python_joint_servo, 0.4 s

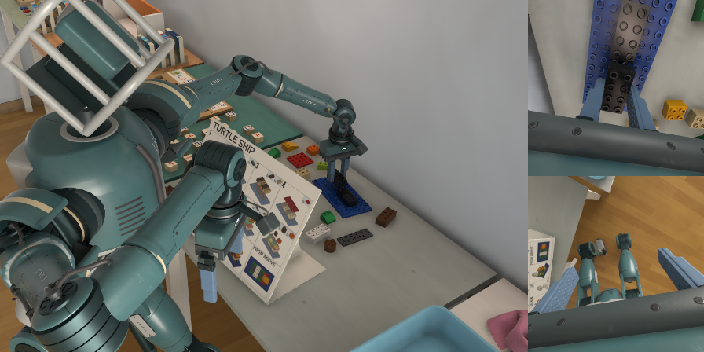R joints 116 40 -87 120 -62 97 -98, 330 -124 1112, 0 0 -100, 0 -100 0, 110. L joints 83 77 -111 59 -76 65 -70, 386 640 812, 0 0 -100, -76 -65 0, 31. Torso joints 387. Base. Camera 602 -789 1795, -24 79 -57, 95 30 1
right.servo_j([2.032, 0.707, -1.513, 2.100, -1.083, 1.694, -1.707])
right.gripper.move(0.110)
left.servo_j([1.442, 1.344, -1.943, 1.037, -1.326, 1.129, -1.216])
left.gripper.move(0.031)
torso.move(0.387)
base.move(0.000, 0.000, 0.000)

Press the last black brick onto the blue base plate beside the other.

left.servo_j([1.388, 1.314, -1.947, 0.999, -1.288, 1.084, -1.236])
left.gripper.move(0.018)
